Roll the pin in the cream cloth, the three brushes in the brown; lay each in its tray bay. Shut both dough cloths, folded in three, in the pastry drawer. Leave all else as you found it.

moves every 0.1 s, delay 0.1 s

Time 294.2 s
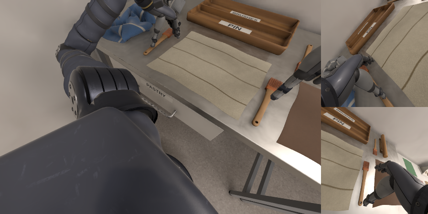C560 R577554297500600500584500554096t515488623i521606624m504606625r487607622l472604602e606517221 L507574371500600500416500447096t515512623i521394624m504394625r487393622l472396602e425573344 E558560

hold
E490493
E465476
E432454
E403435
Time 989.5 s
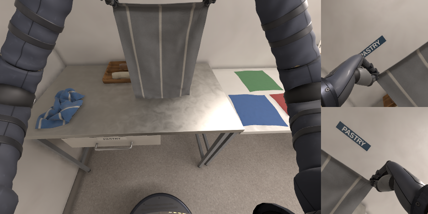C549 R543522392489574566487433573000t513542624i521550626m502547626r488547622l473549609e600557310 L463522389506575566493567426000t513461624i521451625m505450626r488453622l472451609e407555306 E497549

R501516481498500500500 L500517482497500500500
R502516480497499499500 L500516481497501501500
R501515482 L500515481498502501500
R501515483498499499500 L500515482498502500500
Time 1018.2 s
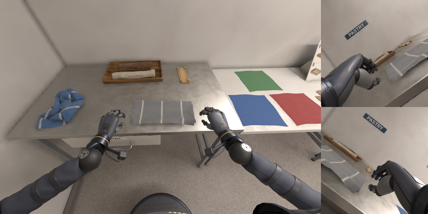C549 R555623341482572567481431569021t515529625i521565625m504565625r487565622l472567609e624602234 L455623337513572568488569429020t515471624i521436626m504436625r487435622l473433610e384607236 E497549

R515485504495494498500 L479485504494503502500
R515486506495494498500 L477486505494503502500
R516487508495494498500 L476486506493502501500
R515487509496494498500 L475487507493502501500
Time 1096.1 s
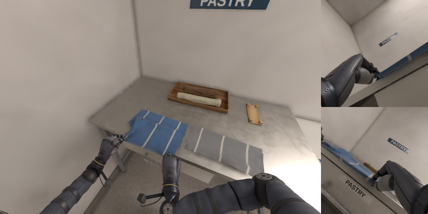C540 R510643327505564576504423564000t513540625i517551626m506545562r490543556l478541551e584608281 L450643353551525582487597479000t512452622i522451625m503451625r487453621l473451609e402623241 E511540

hold
R500500500
hold
L499500498501500499500
L498501496502500498500
L497503493503500497500
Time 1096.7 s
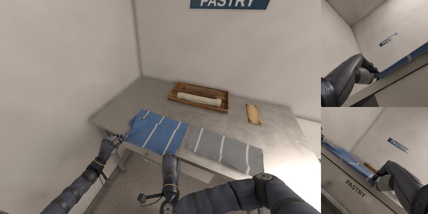C540 R510643327505564576504424564000t513540625i517551626m506545562r490543556l478541551e584608281 L450643353551524583487597480000t512452622i522451625m503451625r487453621l473451609e402624241 E511540

L496504492505500497500
L496505491506500497500
L496504491505500497500
L497503493504500497500
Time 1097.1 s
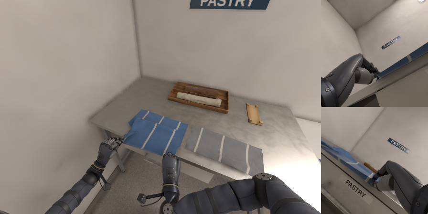C540 R510643327505564576504424564000t513540625i517551626m506545562r490543556l478541551e584608281 L449645349552516584492599487000t512452622i522451625m503451625r487453621l473451609e404625240 E511540

L498502495503500498500
L499501497
hold
hold
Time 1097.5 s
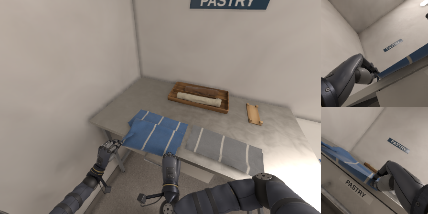C540 R510643327505564576504424564000t513540625i517551626m506545562r490543556l478541551e584608281 L448645347552510585495599491000t512452622i522451625m503451625r487453621l473451609e406626240 E511540

hold
L500501500t505482491i498513494m502505497r500497501l499497501
L499503499501500499500t503504500i500493501m500490501r499486502l497486502
L499504498t503524503i500477501m499473502r499470502l498473501
L499504497501500499500t502534503i499472501m500468502r500471501l500473500
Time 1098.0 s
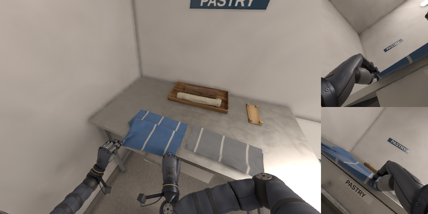C540 R510643327505564576504424564000t513540625i517551626m506545562r490543556l478541551e584608281 L447646347552509585495600492000t513452621i523447626m503446625r487445623l470443611e406626240 E511540

L499505497502500499500t502536502i498474498m501479499r501483499
L499504497t500519500i499486499m501491498r501493498l502490498
L498503497501500499500t500507499r501495498l502494498
L497503497i500499500l501496499
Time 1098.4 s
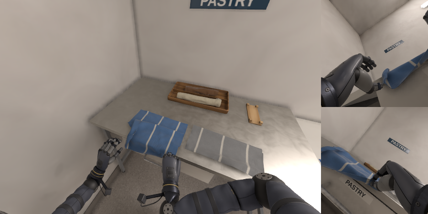C540 R510643327505564576504424564000t513540625i517551626m506545562r490543556l478541551e584608281 L447648345552507585496600494055t515489624i521418625m504419625r487421622l472419610e408627241 E511540

L497503498501500499500t500499500
L496502498
L495502498501500500500
L495502498501500500500
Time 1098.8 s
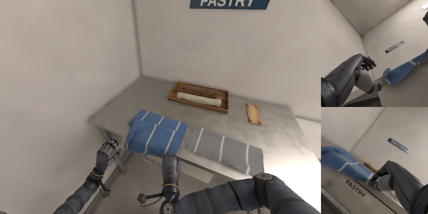C540 R510643327505564576504424564000t513540625i517551626m506545562r490543556l478541551e584608281 L445649344552505585498600495055t515488624i521418625m504419625r488418621l472416609e408627241 E511540

L495501498
L494501498501500500500
L495501498
L497500499
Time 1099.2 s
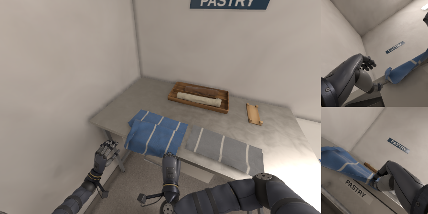C540 R510643327505564576504424564000t513540625i517551626m506545562r490543556l478541551e584608281 L443650343552504585498600497055t515488624i521418625m504419625r488418621l472416609e408627241 E511540

L498500499500500499500
hold
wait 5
Lt500501500i500499500
Lt500506501i499493501m500510497r500506499l500501500
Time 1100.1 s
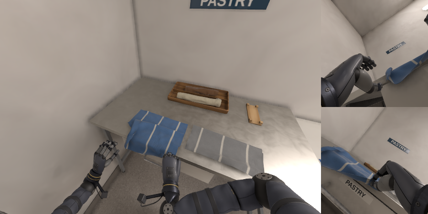C540 R510643327505564576504424564000t513540625i517551626m506545562r490543556l478541551e584608281 L442650343553503585499600497055t515488624i521418625m504419625r488418621l472416609e407627241 E511540

Lt500514501i497487501m501529480r500526488l502518499
Lt500519500i495481499m502535460r501538469l506539484
Lt500518498i495484498m502525456r502534455l507542462
Lm501509474r502516459l504525455
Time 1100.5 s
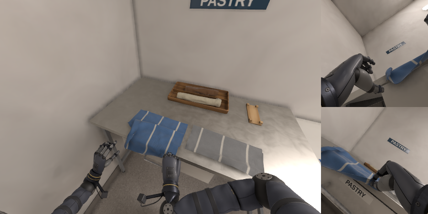C540 R510643327505564576504424564000t513540625i517551626m506545562r490543556l478541551e584608281 L442650343553503585499600497061t515501625i518404626m505448604r488444608l475437607e407627241 E511540

Li499497499m501503491r501504476l500507469
Lm500500496l500500489
Ll501500497
Lm500499497l501500498
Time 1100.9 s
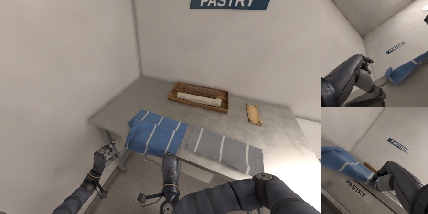C540 R510643327505564576504424564000t513540625i517551626m506545562r490543556l478541551e584608281 L442650343552503585499600497071t515512623i515395624m506457577r490460567l478462562e407627241 E511540

Lt500490502i500506502r500499499l500499497
L500500501499502499500t500483502i500511502
L500501502498504498500t500485501i500512501
L499501502497505498500t500490500i500511500
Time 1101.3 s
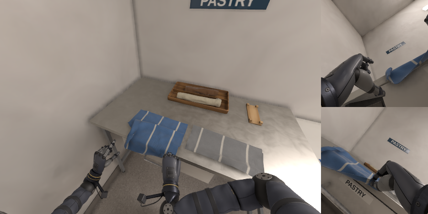C540 R510643327505564576504424564000t513540625i517551626m506545562r490543556l478541551e584608281 L442650343554504584499600496060t515503625i515401626m506456574r490460566l479461560e407627242 E511540

L499501503496506497500t500491499i500509499
L499501503495506497500t500488500i500511500
L499501503495506497500t500488500i500511500
L499501503496506497500t500489500i500512500
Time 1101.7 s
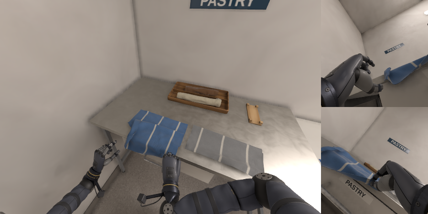C540 R510643327505564576504424564000t513540625i517551626m506545562r490543556l478541551e584608281 L442651344561506579503599490039t515489624i515415625m506456574r490460566l478461560e405626245 E511540

L499501503496507497500t500491500i500512500
L500502503495507497500t500498499i500504499
L499502503495506497500t500502500i500501500
L499501503496506497500t500500499i500502500
